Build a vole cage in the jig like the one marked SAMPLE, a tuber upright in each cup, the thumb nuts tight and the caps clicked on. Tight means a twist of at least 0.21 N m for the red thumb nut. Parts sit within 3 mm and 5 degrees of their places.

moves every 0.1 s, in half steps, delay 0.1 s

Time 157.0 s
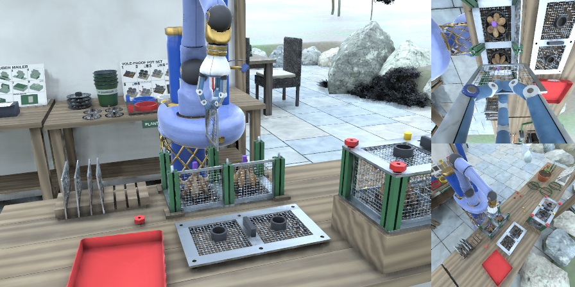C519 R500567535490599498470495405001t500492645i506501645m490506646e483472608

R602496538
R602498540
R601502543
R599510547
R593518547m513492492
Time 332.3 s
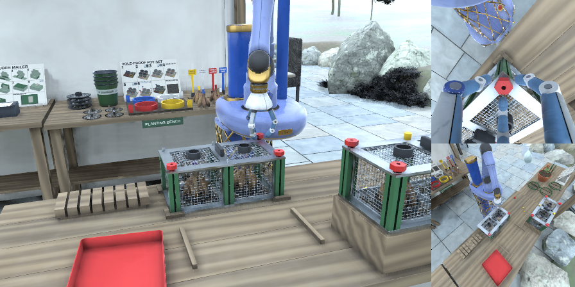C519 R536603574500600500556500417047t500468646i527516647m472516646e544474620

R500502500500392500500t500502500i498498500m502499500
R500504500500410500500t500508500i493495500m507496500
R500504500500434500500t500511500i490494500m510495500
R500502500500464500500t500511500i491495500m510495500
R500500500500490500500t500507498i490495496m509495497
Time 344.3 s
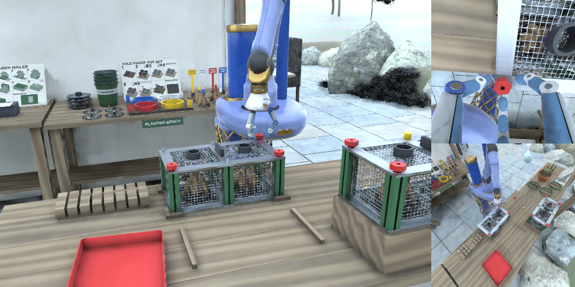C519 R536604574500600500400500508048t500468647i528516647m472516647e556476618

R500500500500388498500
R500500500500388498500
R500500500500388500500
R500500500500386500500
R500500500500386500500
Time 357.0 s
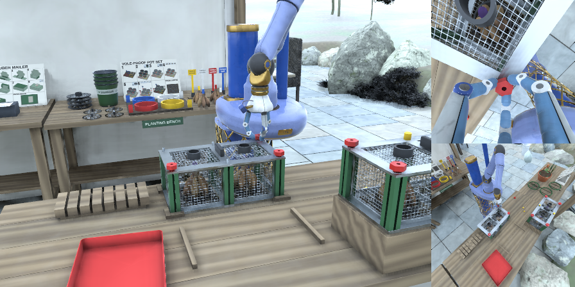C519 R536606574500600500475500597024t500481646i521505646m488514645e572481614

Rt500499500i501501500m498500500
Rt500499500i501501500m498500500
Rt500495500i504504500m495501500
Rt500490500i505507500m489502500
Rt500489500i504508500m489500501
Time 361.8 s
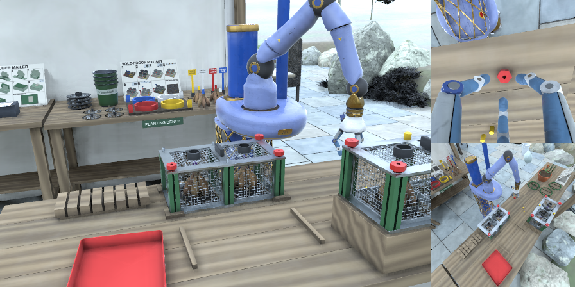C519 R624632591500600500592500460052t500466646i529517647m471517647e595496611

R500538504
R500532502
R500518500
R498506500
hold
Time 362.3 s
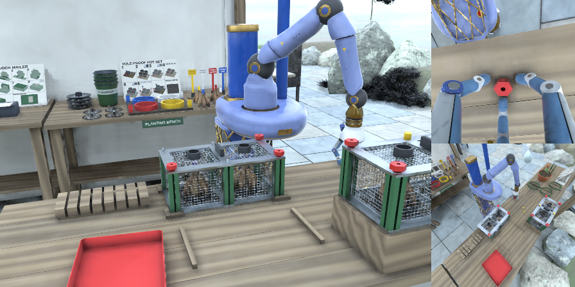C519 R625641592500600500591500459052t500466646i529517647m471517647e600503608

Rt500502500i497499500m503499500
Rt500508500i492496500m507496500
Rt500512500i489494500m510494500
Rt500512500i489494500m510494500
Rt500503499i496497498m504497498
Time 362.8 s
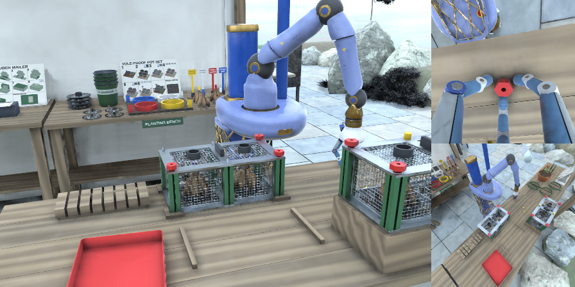C519 R625641592500600500591500459039t500473646i523514647m476514647e600503608

Rt500511496i485491493m516491493
Rt500503500i499500500m501500500
Rt500510497i488493495m512494495
Rt500519491i476487486m524487486
Rt500525485i468481475m532481476
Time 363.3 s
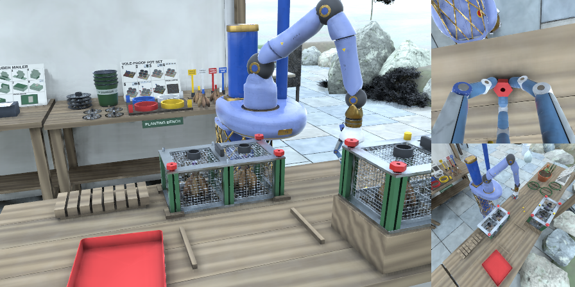C519 R625641592500600500591500459025t500480646i518510646m482511646e600503608

Rt500523487i470483478m529483479
Rt500521488i472484480m527484481
Ri473484482m527484482
Rt500520489i473484481
hold
R500494500
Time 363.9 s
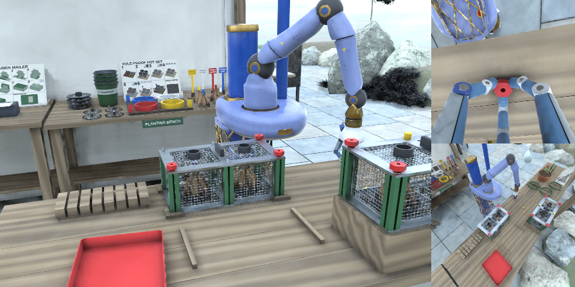C519 R625641592500600500591500459023t500481645i517510646m483510645e600503608

R500472498
R497444492500498500500
R490418477500496500500e450446519
R480406462502494500500e437442514
R470408443502492500500
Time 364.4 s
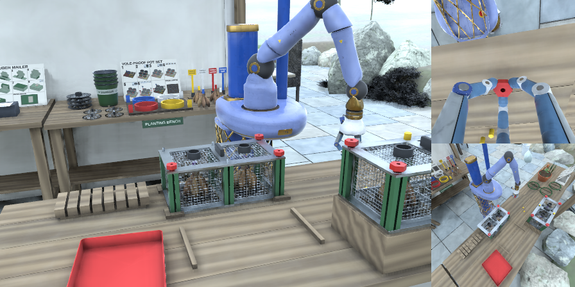C519 R624631590500600499592500461023t500481645i517509645m483510645e594495611

R461418427500492500500
R452432418500492502500
R444442415500492502500
R436454416500492500500
R430460416500492500500
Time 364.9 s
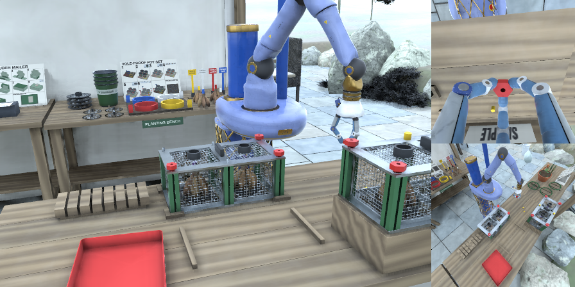C519 R613611571500600500595500467023t500481645i517509645m483510645e577486609

R422466419500494502500
R418472423500494502500
R413476428500492500500
R409480432500492500500t500521489i472485481m528484481
R404482437500494500500
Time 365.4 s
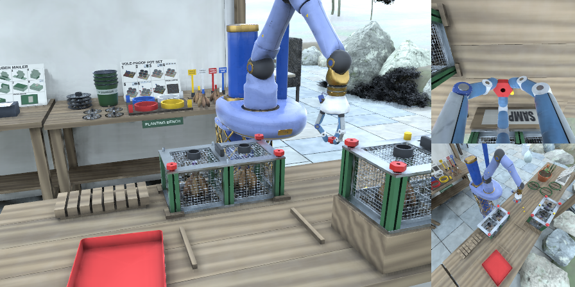C519 R593602551500600500597500474023t500481645i517509645m483510645e565484603

R402484443500494500500
R397486450498494500500
R395488454498494502500
R392490460500494502500
R390490464500494500500
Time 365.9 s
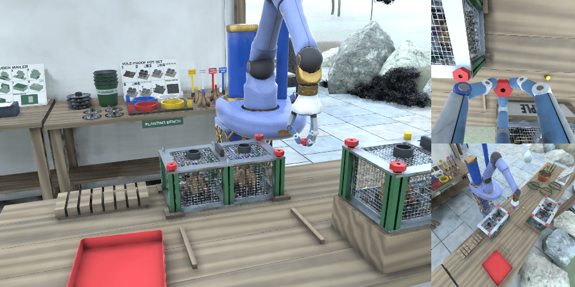C519 R566598536500600500598500480023t500481645i516510645m483510645e553485598

R389490472500494500500
R387492479500492500500
R386494485500492500500
R384494489498494502500
R383492497498494502500
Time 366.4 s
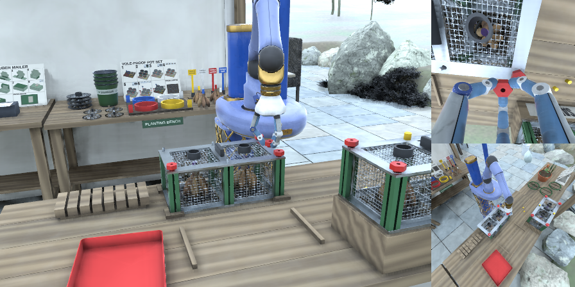C519 R537596529501600501599499486023t500481645i517510645m483510645e540487595

R386492503500494500500
R384494509500494500500
R385496513500494500500e460508500
R387496521500494502500e460508504
R388496525500494502500e456508506
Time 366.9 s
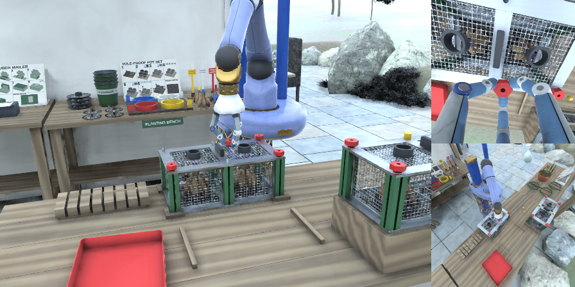C519 R506595530501600500600499492023t500481645i516510645m483510645e528489595

R388496531498494500500
R391498537500494500500
R394498542500494502500
R394500548500494502500
R397502554500494500500
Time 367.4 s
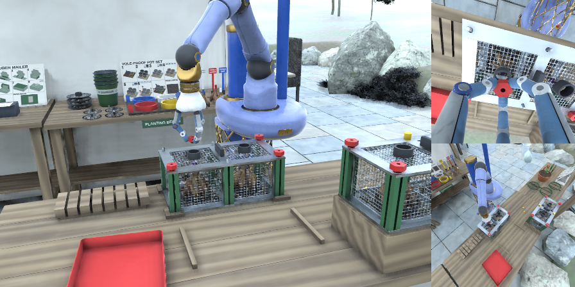C519 R477594538500600500600500498023t500481645i516510645m483510645e515491598

R403508556500496500500
R424516545500496500500
R447522533
R473516517
hold
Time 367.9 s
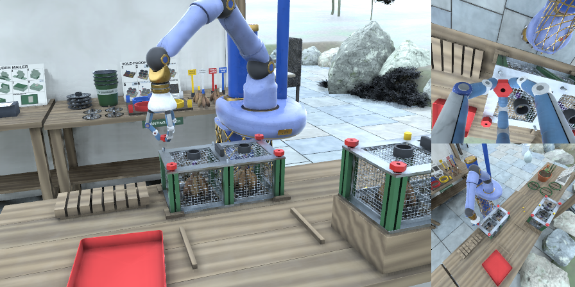C519 R455597550501600500600499502023t500481645i516510645m483510645e504495601

hold
hold
hold
R502512500496500502500
R502524500494500505500
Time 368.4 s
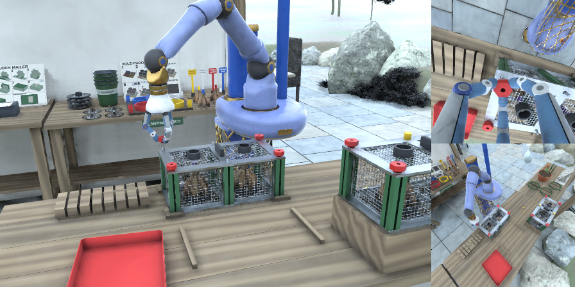C519 R454598551501600500600499502023t500481645i516510645m483510645e503495601

R502524500
R500518498
R500516498t500520489i472486481m528485481
R500514500
R502512500
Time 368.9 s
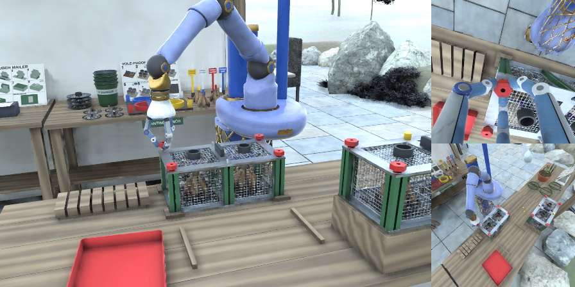C519 R454603551499600498600502502023t500481645i516510645m483510645e503496601

hold
Rt500521489i471485480m529484480
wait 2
R500502498
R500506498498502500500
R502506498498516500500
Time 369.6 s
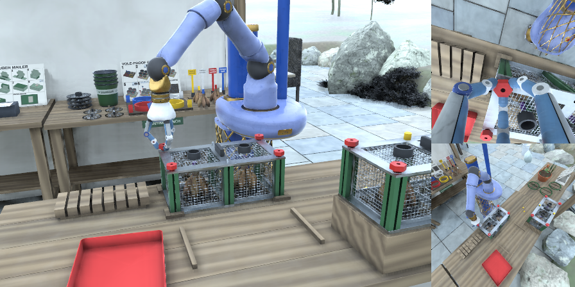C519 R454605551498600498600502501023t500481645i516510645m483510645e502497600

R502504498500538498500
R502504498500570498500
R502504498500598498500
R502504496498612498500
R500504496498614498500
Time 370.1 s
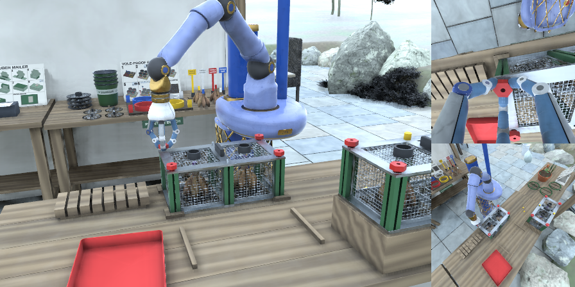C519 R454605551498600498585500448022t500481645i517509645m483510645e505497598

R500504496498614498500i470487481e525510471
R500504496498616498500
R500504496498616498500
R500504496498616496500
R500504496498614496500
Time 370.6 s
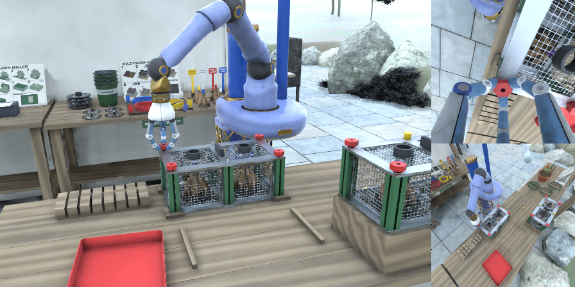C519 R454605551498600498499498400022t500481645i516509645m483510645e511498592

R500504496498614498500
R500502496498616498500
R500502496498614498500e525518471
R500502498498614498500
R500502498498614498500
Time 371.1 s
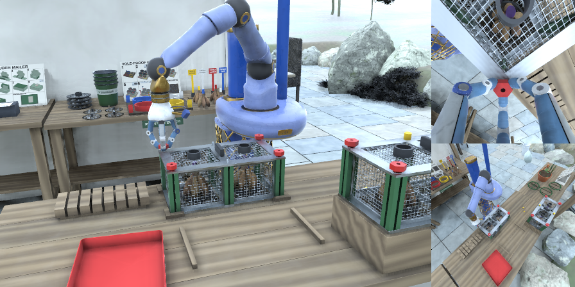C519 R454605551499600498414498449022t500481645i516510645m483510645e517502586

R500502498498614498500
R500502498498616498500
R500502498498614498500
R500502498498614498500m528484481
R502502498498616498500
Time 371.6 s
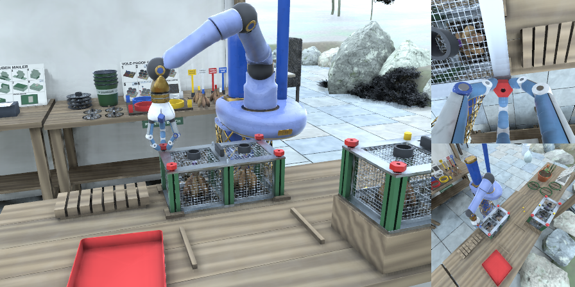C519 R454605551499600498412500548023t500481645i516510646m483510645e522506580

R502502498500614498500e524528474
R502502498500614498500
R502502498498616498500
R502502498498614498500t500519490i471486481m527483481
R504502498498614498500
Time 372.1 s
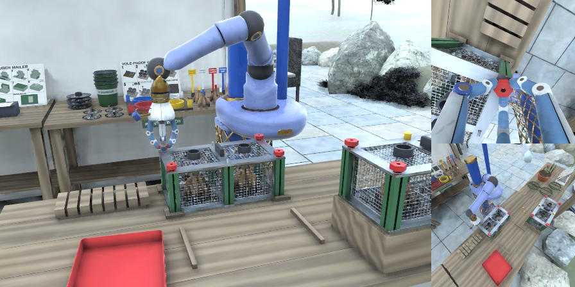C519 R454605551498600498497502600023t500481645i516510646m483511645e527512574

R504502498498614498500e518528480
R504502498498610498500t500515493i478489487m521487487
R504502496500586498500t500505498i492496497m508496497
R504502496500558498500t500499500i500501500m499500500
R504502496498530498500i500501500m499500500
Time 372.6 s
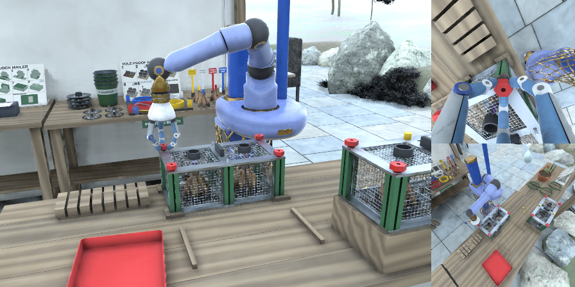C519 R454605551498600498575503566024t500480646i518510646m484511646e530518570

Rt500499500i500502500m498500500
R504502498500502500500t500498500i500502500m497501500
Rt500494500i503504499m494503500
Rt500489500i507506499m492504500
R500500500t500492501i508506500m493503501
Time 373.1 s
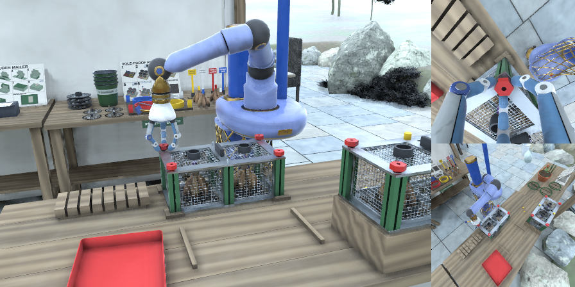C519 R454605551498600498581503559034t500475646i522513646m479513646e531519570

Ri505503501m495502501
R498498502500498498500i502500501
R496492502502484498500
R494488503504462498500
R498490502504430498500
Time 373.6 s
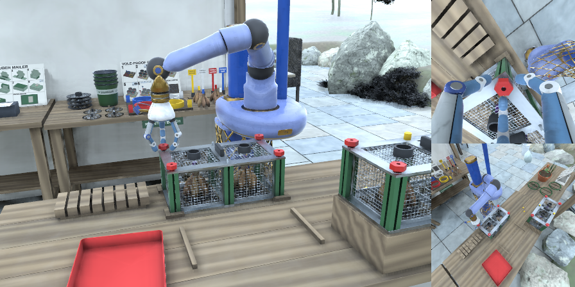C519 R454604551499600499576501565047t500469647i528516647m473515647e530518570

R500496500502402500500e489484511
R500500500500390500500t500499500
R500500500500386500500
R500498500500386500500
R500498500500388500500e485478515
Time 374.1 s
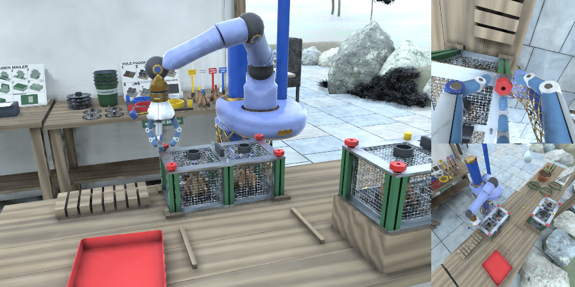C519 R454604551500600500495500600047t500468647i528516647m473515647e527514574

R500500500500386500500
R500500500500386498500
R500500500500386498500
R500498500498388498500
R500498500498388500500e484482520
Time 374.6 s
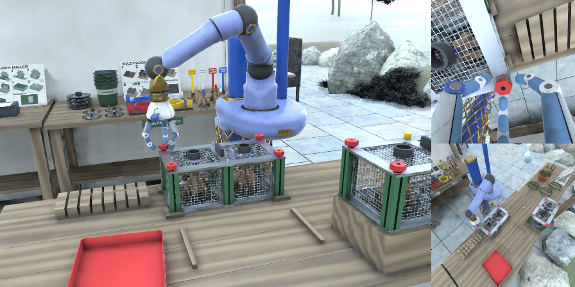C519 R454604551500600500412500547048t500468647i528516647m473515647e522507579

R500500500500386500500
R500500500500386500500
R500500500500386498500
R500500502500388498500
R500500500500388500500
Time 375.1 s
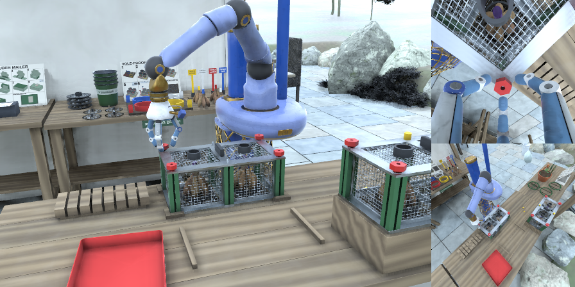C519 R454604551500600500414500448048t500468647i528516647m473515647e517503584

R500498500500386500500
R500498500500386498500
R500500500500386498500e480492518
R500500500500388500500
R500500500500388500500
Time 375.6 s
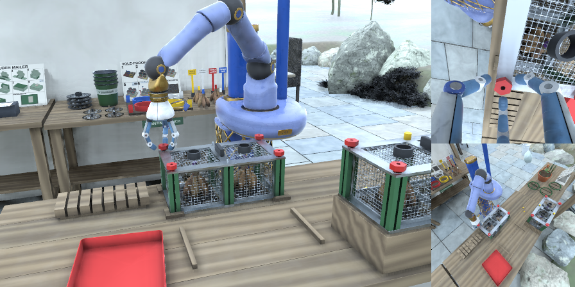C519 R454604551500600500501500400048t500468647i528516647m473515647e512500590

R500500500500388498500
R500502500500388498500
R500502500500390500500t500503500i497499500m502499500
R500502500500408500500t500509500i492496500m507496500
R500502500500434498500t500513500i489494500m510494500
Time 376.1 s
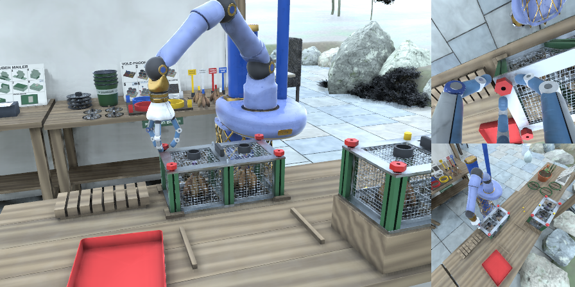C519 R454604551500600500585500447045t500469647i527516647m474515647e506498596

R500502500500466498500t500503499i496498499m504498499
R500500500498492500500t500512495i485491493m515491493
R500500500498516500500t500504500i496498500m503498500
R500500500500538500500t500508498i490494496m509495497
R500498500502570500500t500515493i479489488m519489489
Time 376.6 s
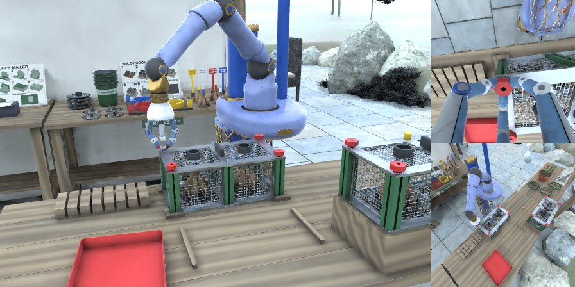C519 R454604551500600500591499459026t500480646i519511647m482510646e504498598

R502500500500598502500t500524486i469482477m529482478
R500500500500612502500t500522487i471484479m527484480e528506473
R500498500500616500500t500521488i472485481m526485482
R500498500500614500500m526484482
R500498500500614502500t500522488i471484480m527484481
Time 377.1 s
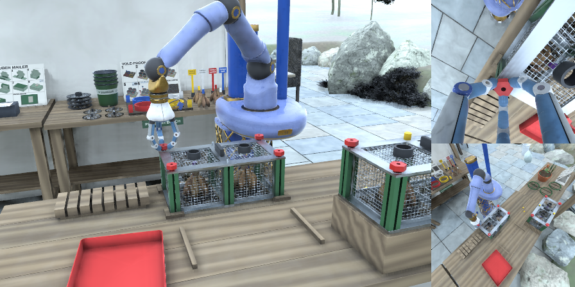C519 R454605551500600500523500403023t500481645i518510645m484510645e509499592

R502498500500614502500
R500498498500614500500t500523487i470484479m528483480
R500498498500616500500
R500498498500616500500
R500498498500614500500e526518473
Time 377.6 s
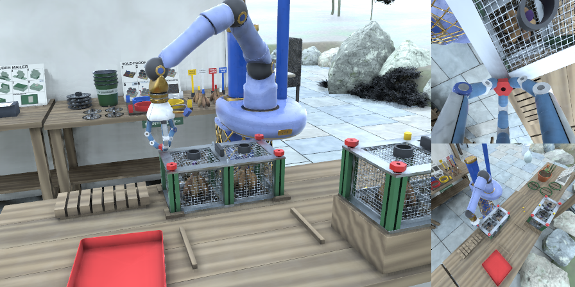C519 R454605551500600500428500431023t500481645i517510645m484509645e515501587

R500498498500614500500
R500498498500616502500
R500498498500614502500
R500498498500614500500i471484480m528484480
R498498498500616500500
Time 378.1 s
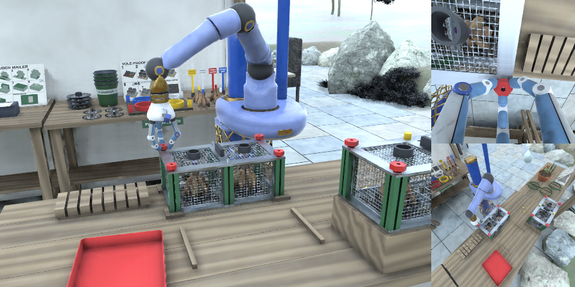C519 R454605551500600500404500527023t500481645i517510645m483509645e521506581

R498498498502616500500
R500498500502614502500e522526476
R500498500500614502500t500522488i472484481m529485480
R498498500500616502500
R498498500500616500500
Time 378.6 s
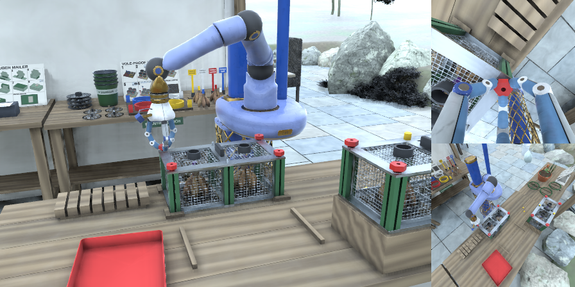C519 R454605551500600500475500597023t500481645i517510645m483510645e525512575

R498498500500614500500
R498498500500614500500e514530481
R498498500502610500500t500517492i478487487m522487487
R498498500502586500500t500506498i492495497m508495497
R498498502500556500500t500499500i500501500m499500500
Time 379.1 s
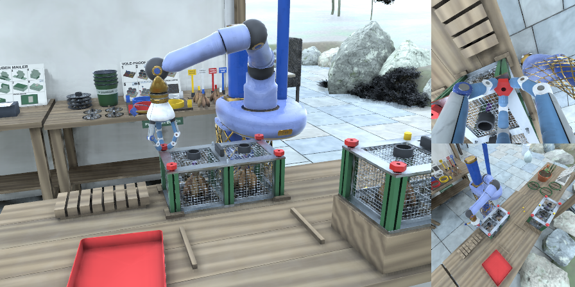C519 R454605551500600500569500573023t500481645i518511646m483510645e529519570

R500498502500528500500t500499500i501501500
Rt500498499i501501499m499500499
R500500500t500498499i501501499m499500499
Rt500494500i505503500m495502500
Rt500491501i507504500m491505500
